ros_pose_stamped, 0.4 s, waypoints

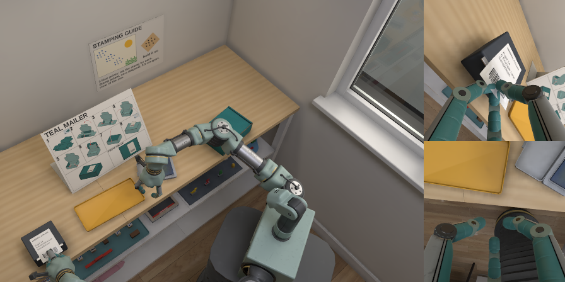R 548 -2 992, 10 7 -99, -77 -62 -12, 31, tips 0 -24 147, 20 12 147, -20 12 147. L 740 368 929, 74 -37 -56, 50 -24 83, 1, tips 0 11 146, 6 -4 146, -7 -4 145. Base. Camera 145 663 2360, 17 -59 -79, -91 -40 11
right_pose: {position: {x: 0.5481, y: -0.0016, z: 0.9920}, orientation: {x: -0.900, y: 0.431, z: -0.027, w: 0.054}}
right_gripper: {position: 0.0314}
right_thumb: {thumb_x: 0.0000, thumb_y: -0.0242, thumb_z: 0.1471}
right_index: {index_x: 0.0205, index_y: 0.0118, index_z: 0.1466}
right_middle: {middle_x: -0.0201, middle_y: 0.0115, middle_z: 0.1466}
left_pose: {position: {x: 0.7405, y: 0.3676, z: 0.9289}, orientation: {x: 0.749, y: 0.467, z: 0.247, w: 0.401}}
left_gripper: {position: 0.0010}
left_thumb: {thumb_x: 0.0000, thumb_y: 0.0108, thumb_z: 0.1461}
left_index: {index_x: 0.0059, index_y: -0.0035, index_z: 0.1459}
left_middle: {middle_x: -0.0068, middle_y: -0.0040, middle_z: 0.1451}
base: {forward: 0.0000, left: 0.0000, turn_left: 0.000}

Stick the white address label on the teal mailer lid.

right_pose: {position: {x: 0.5479, y: -0.0015, z: 0.9921}, orientation: {x: -0.900, y: 0.431, z: -0.027, w: 0.054}}
right_gripper: {position: 0.0317}
right_thumb: {thumb_x: 0.0000, thumb_y: -0.0241, thumb_z: 0.1465}
right_index: {index_x: 0.0206, index_y: 0.0118, index_z: 0.1466}
right_middle: {middle_x: -0.0204, middle_y: 0.0117, middle_z: 0.1467}
left_pose: {position: {x: 0.7388, y: 0.3686, z: 0.9331}, orientation: {x: 0.749, y: 0.467, z: 0.247, w: 0.400}}
left_gripper: {position: 0.0001}
left_thumb: {thumb_x: 0.0000, thumb_y: 0.0040, thumb_z: 0.1429}
left_index: {index_x: -0.0006, index_y: 0.0011, index_z: 0.1416}
left_middle: {middle_x: -0.0002, middle_y: -0.0004, middle_z: 0.1415}
